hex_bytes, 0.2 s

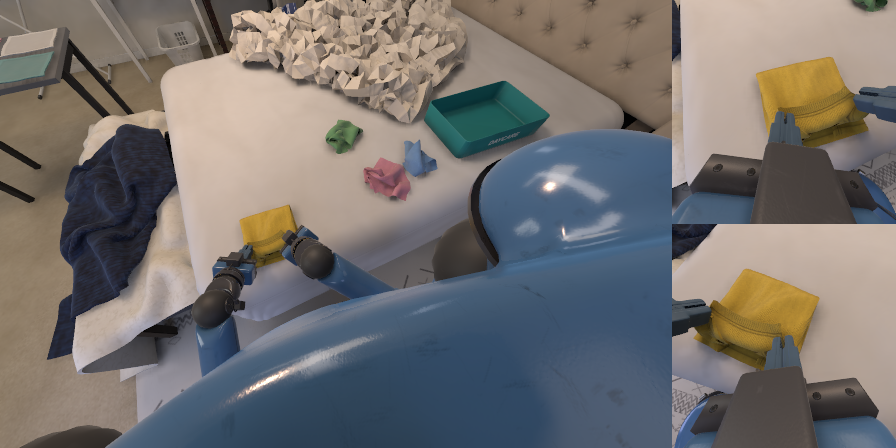R -143 623 293, -46 67 59, 62 -24 75, 5. L -263 624 247, -4 59 81, 99 13 -5, 2. Base. Camera 691, 0 88 48, 100 0 0

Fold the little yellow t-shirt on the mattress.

74C7A384F800800800EE37348368377FC7E47FEF2D800800800
